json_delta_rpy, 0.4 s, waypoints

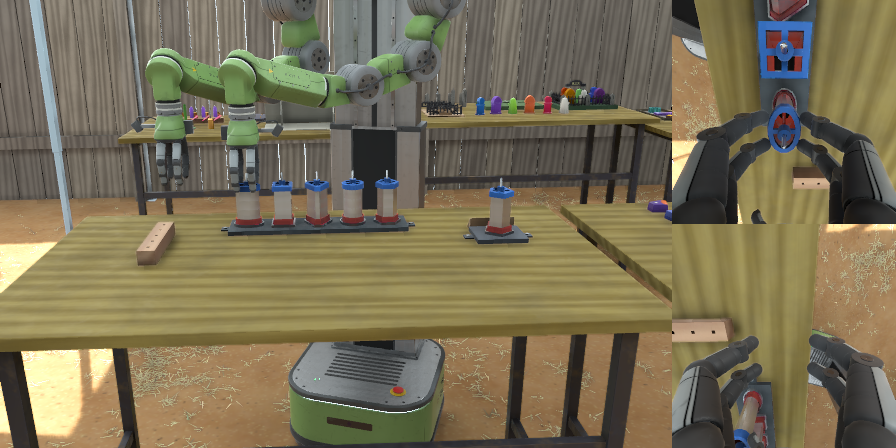R 454 -365 113, 0 0 -100, -94 -34 0, 56, tips 18 -36 147, 18 36 146, -18 36 146, -18 -35 146. L 470 -169 111, 0 0 -100, 95 32 0, 33, tips 18 25 146, 18 -25 146, -18 -23 146, -18 24 146. Base. Camera 1782 469 478, -91 -29 -31, -30 95 -2

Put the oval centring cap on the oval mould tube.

{"right": {"position": {"x": 0.7, "y": -0.5, "z": 0.0}, "rotation": {"roll": 0.0, "pitch": 0.3, "yaw": -0.5}, "thumb": {"thumb_x": 0.0, "thumb_y": -0.2, "thumb_z": 0.0}, "index": {"index_x": 0.0, "index_y": -0.2, "index_z": 0.0}, "middle": {"middle_x": 0.0, "middle_y": -0.2, "middle_z": 0.0}, "ring": {"ring_x": 0.0, "ring_y": -0.3, "ring_z": 0.0}}, "left": {"position": {"x": 0.1, "y": 0.1, "z": 24.5}, "grip": 0.54, "thumb": {"thumb_x": 0.0, "thumb_y": 18.0, "thumb_z": 0.1}, "index": {"index_x": 0.0, "index_y": -18.2, "index_z": 0.1}, "middle": {"middle_x": 0.0, "middle_y": -19.2, "middle_z": 0.1}, "ring": {"ring_x": 0.0, "ring_y": 19.0, "ring_z": 0.1}}, "base": {"forward": 0.7, "left": 0.8, "turn_left": 0.0}}
